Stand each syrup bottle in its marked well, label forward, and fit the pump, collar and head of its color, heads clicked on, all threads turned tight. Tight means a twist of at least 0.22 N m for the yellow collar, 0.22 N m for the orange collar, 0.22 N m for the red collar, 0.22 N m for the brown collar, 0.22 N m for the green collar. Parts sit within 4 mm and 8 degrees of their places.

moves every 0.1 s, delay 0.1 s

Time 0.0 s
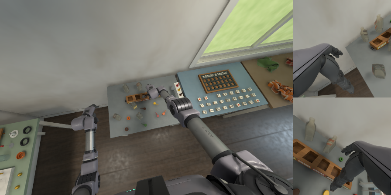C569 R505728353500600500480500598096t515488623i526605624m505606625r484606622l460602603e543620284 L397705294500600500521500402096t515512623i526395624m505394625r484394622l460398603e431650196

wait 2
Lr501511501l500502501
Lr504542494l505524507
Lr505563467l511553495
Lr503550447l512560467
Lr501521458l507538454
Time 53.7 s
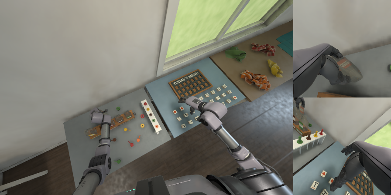C568 R571676301500600500440500580096t515488623i526605624m505606625r484606622l460602603e621628209 L392730301500600500578500437050t515487624i523423625m505423625r489460565l473462559e441651216

L500495500i499512498r500500497l500500497
L500487500500501500500t502473495i499514498m500514497r500500497
L499472500500508500500l500500498
L499458500500516500500r500500497l500500498
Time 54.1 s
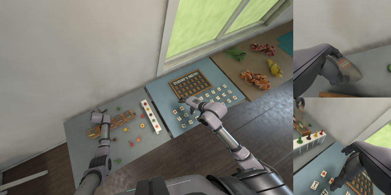C568 R571676301500600500440500580096t515488623i526605624m505606625r484606622l460602603e621628209 L392725301500600500575500434049t514487624i523424625m505423625r489460561l473462556e441652213

L498444498500524499500
L499437496500528499500r500499497l500499498
L499433492500531499500
L500435488499531498500r500499498l500499498
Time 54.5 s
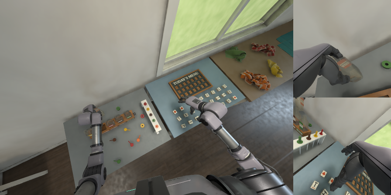C568 R571676301500600500440500580096t515488623i526605624m505606625r484606622l460602603e621628209 L392701299501600500547500412049t514487624i523424625m505423625r488459558l473462553e432652202

L501439478499532498500
L502448468499531499500
L503471453499531499500t503473494r500499499l500499499
L503494444498531498500
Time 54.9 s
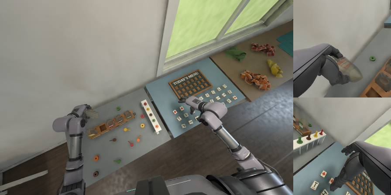C568 R571676301500600500440500580096t515488623i526605624m505606625r484606622l460602603e621628209 L393681287501600499504499400049t515487624i523424625m505423625r488458556l472461552e409642184

L503513438498531498500
L504522438498531498500
L504526439499531498500
L503526440499530498500
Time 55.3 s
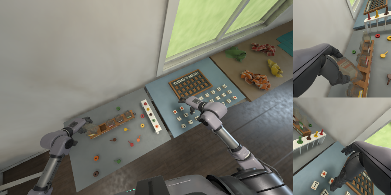C569 R571676301500600500440500580096t515488623i526605624m505606625r484606622l460602603e621628209 L395689262501600496461497408049t515487624i523424625m505423625r488458556l472460551e388617164

L501526440498530499500
L501526439498530499500
L502526439498531499500
L502526439498530500500
